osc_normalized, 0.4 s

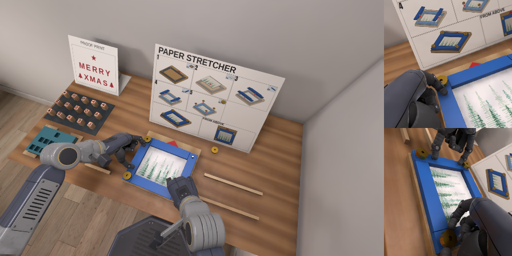R 334 -54 832, 0 1 -100, 70 71 0, 15, tips 15 26 107, 20 68 108, 6 44 69, -10 42 62, -21 41 56. L 412 128 846, -2 -43 -90, -100 3 1, 47, tips 17 -5 124, 15 -90 124, 7 -43 74, -10 -40 66, -21 -39 59. Base. Camera 261 -104 1470, 45 12 -88, 33 -94 4

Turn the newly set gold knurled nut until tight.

[0.000, 0.000, 0.000, 0.000, 0.000, 0.000, 0.87, -0.032, 0.043, -0.003, 0.034, -0.046, -0.002, 0.000, 0.000, 0.000, 0.000, 0.000, 0.000, 0.000, 0.000, 0.000, 0.000, 0.000, 0.000, 0.000, 0.000, 0.000, -0.08, 0.000, 0.000, 0.000, 0.000, 0.000, 0.000, 0.000, 0.000, 0.000, 0.000, 0.000, 0.000, 0.000, 0.000, 0.000, 0.000, 0.000, 0.000]
